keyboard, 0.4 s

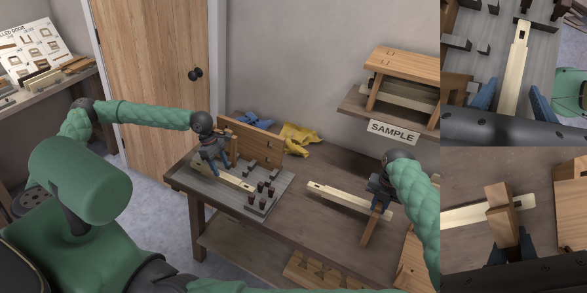R 523 867 727, 1 100 0, 83 -1 -55, 20. L 2 912 970, 36 90 -24, -56 0 -83, 58. Base. Camera 989, 0 64 77, 100 0 0

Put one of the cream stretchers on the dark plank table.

R> x20 L> a1 f4 w1
